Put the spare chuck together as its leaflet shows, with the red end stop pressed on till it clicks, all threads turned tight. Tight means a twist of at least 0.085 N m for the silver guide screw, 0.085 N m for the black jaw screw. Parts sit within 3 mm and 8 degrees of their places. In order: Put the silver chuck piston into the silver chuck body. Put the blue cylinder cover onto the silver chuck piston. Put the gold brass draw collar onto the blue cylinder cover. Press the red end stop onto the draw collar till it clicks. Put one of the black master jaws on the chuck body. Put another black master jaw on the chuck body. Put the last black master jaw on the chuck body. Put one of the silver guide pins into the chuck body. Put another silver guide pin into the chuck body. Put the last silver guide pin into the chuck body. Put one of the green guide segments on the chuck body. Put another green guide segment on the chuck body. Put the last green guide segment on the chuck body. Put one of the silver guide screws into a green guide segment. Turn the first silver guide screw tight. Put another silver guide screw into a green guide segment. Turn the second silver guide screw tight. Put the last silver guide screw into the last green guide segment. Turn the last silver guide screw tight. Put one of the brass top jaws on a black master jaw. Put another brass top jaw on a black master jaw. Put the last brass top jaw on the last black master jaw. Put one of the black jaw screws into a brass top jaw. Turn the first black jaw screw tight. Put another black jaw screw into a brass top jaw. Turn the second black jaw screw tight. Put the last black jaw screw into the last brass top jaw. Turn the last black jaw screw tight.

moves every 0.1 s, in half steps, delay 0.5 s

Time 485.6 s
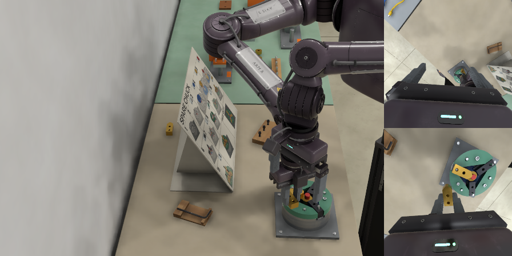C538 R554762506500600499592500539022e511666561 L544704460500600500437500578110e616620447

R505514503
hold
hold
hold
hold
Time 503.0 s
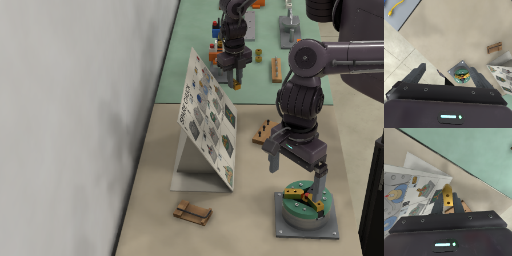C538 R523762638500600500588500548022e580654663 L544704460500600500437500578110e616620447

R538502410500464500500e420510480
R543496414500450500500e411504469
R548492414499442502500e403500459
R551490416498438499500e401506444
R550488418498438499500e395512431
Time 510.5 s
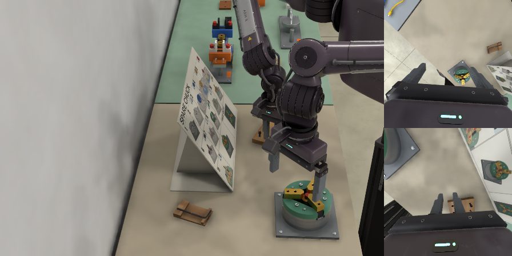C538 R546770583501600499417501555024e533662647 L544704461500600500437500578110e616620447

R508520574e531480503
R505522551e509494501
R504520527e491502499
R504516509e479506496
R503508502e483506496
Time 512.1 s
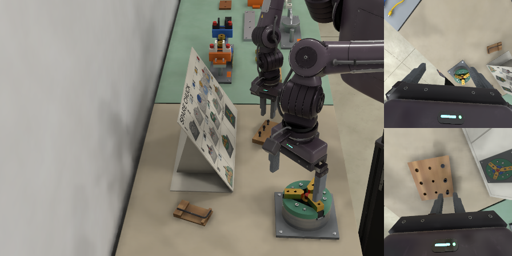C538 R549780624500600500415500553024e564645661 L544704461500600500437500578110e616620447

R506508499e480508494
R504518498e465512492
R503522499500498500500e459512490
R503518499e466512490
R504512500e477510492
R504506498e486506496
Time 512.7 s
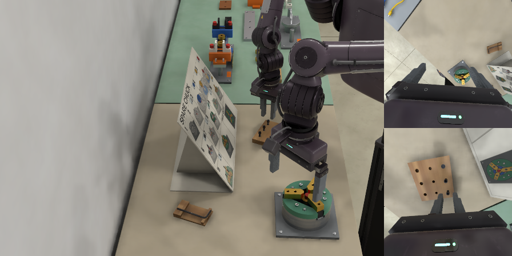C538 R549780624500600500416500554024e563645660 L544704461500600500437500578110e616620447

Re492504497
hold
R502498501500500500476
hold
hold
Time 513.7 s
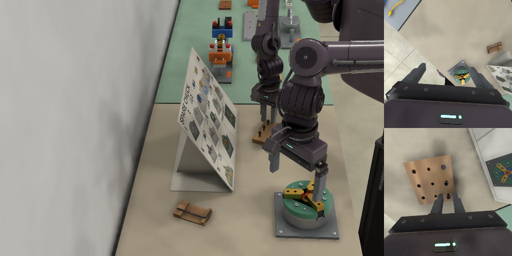C538 R549785624500600500415500553020e554648658 L544704461500600500437500578110e616620447

R503492499
R503484499e501486498
R503472499e504472498
R502462497
R501458487502494501500
R498458470502484501500
R493462448500474500500
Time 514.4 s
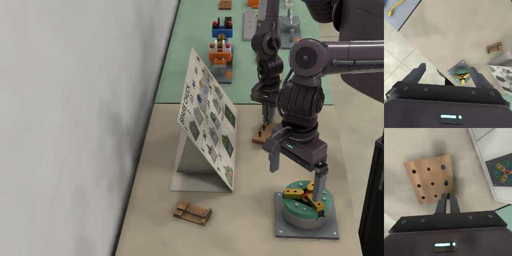C538 R549784624500600500415500553009e555646658 L544704461500600500437500578110e616620447

R487470428500464500500
R483476411500456500500
R481480403500452500500e439556485
R484482399500450500500
R484480399500448500500
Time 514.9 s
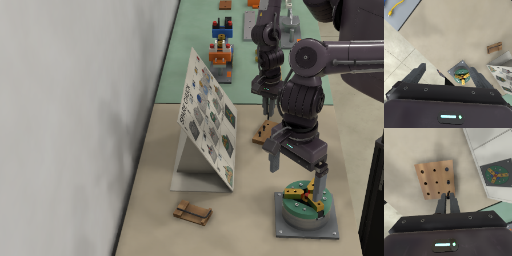C538 R549775620500600500412500548009e559640658 L544704461500600500437500578110e616620447

R486480399500448500500
R489482398500450500500
R498482399500450500500
R509480401500450500500e419552396
R522480402502450501500e422544381
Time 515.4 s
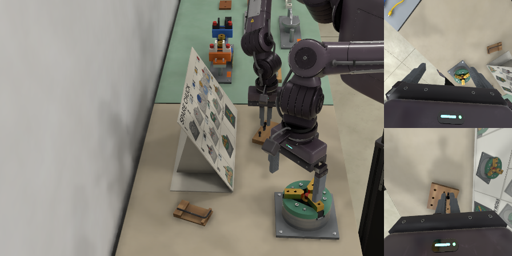C538 R543768593500600500400500502009e540654652 L544704461500600500437500578110e616620447

R534480403501450503500e431536370
R541482403500450500500e443516359
R542480404500448500500e454488349
R542480404500448500500e468464346
R541482405500450500500e484452354
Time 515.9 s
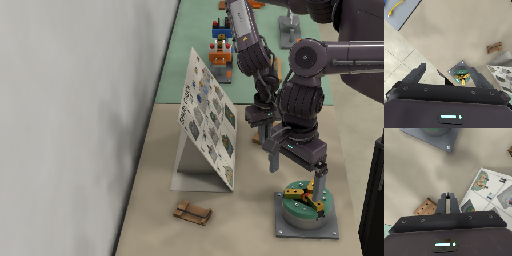C538 R541763565500600500411500454009e516670627 L544704461500600500437500578110e616620447

R539488413500454500500e499450371
R536496426500460500500e511456390
R526506445498470499500e513474428
R517514466498480499500e511502460
R508514484e504508483
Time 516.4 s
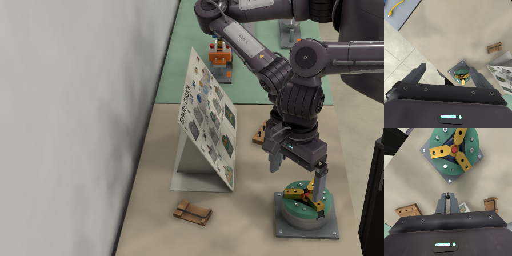C538 R550758538500600500444500417009e505666586 L544704460500600500437500578110e616620447

R504514498500498500500e502512494
R501508503e500508500
Re500500500
hold
hold
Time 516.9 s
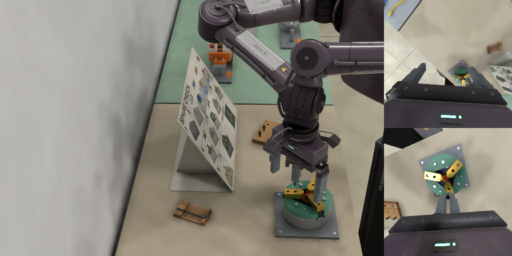C538 R557759522500600500469500405009e508660568 L544704460500600500437500578110e616620447

hold
hold
hold
R501500503
hold
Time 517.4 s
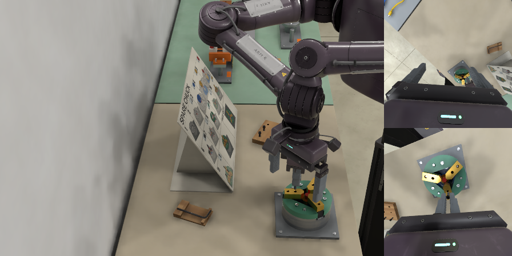C538 R557761521500600500470500405009e508662567 L544704460500600500437500578110e616620447

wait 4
R502498501
hold
hold
R503500502
R503504502
R505508503
R503510502
R502510501
R502508501
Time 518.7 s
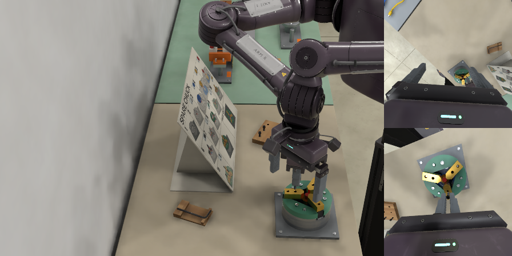C538 R557761521500600500470500405009e508662567 L544704460500600500437500578110e616620447

R502508501
R502510501
R502510501
R502508501
R502510501
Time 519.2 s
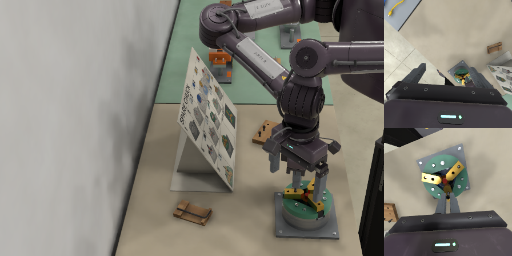C538 R557763522500600500470500405009e508663566 L544704460500600500437500578110e616620447

R503510502
R503506502
R502502501
hold
hold
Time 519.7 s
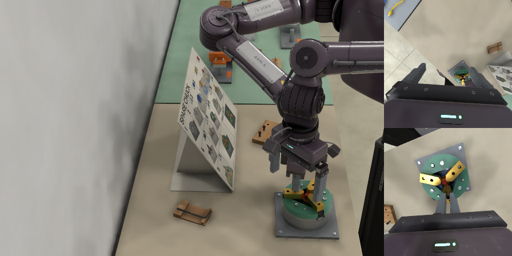C538 R557766521500600500470500404009e509665566 L544704460500600500437500578110e616620447

R502498501497546501500
R502500501497592501500
R502500501500604500500
R501500503500606500500
R501500503500608500500e499512509
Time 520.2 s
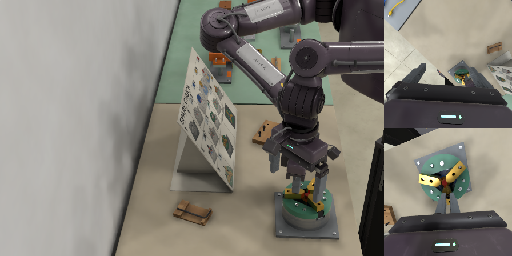C538 R557767522500600501470500405009e509666566 L544704460500600500437500578110e616620447

R502500504500606500500e498494499
R502500504500606500500
R502500504500606500500e501500498
R502500504500608500500e502492494
R505500503502606501500
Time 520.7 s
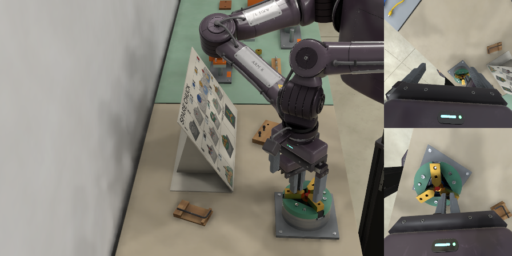C538 R557767521500600500408500461009e508671569 L544704460500600500437500578110e616620447

R505500503502606501500e502508497
R505500503500606500500e498498499
R505500503501608498500
R505500503501608498500e499494497
R503500502500606500500
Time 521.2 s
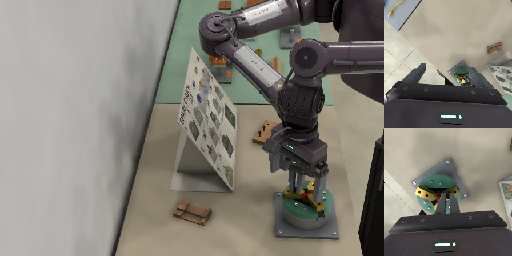C538 R557768521500600499419500559009e508670569 L544704460500600500437500578110e616620447

R503500502500606500500e498508506
R504500500500606500500e499498497
R504500500501606498500e499496497
R503500499501608498500e502506501
R503500499500606500500e498496499
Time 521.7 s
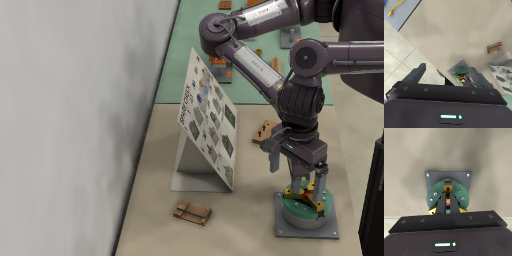C538 R557768522500600500509500600009e508671569 L544704460500600500437500578110e616620447

R502500501500606500500
R502500501500608500500e499514509
R502500501500608500500
R500500500500600500510
R500500500500562500506
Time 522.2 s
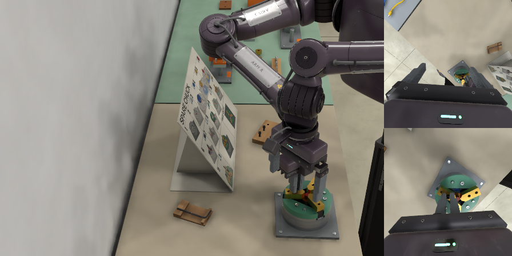C538 R557768522500600500594500533009e508671569 L544704460500600500437500578110e616620447

R500500500500524500500
hold
R502498501500492500500
R502498501500454500500e497488498
R503498502500416500500
